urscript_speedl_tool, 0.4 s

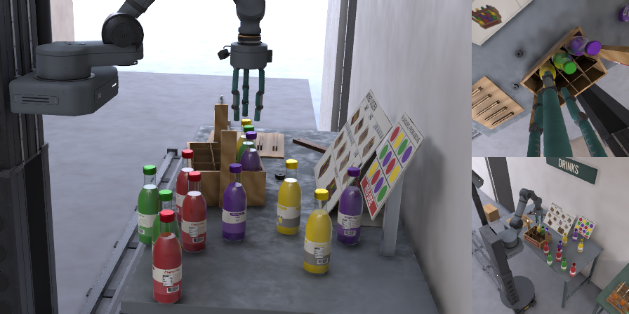R 43 455 1769, 0 100 0, 9 0 -100, 50. Base. Camera 660, 1 31 95, 100 -3 0

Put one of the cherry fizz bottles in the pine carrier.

speedl(in_tool([-0.065, 0.186, -0.114, 0.00, 0.00, 0.00]), a=5)
rq_move(155)
set_base([0.000, 0.000, 0.000])
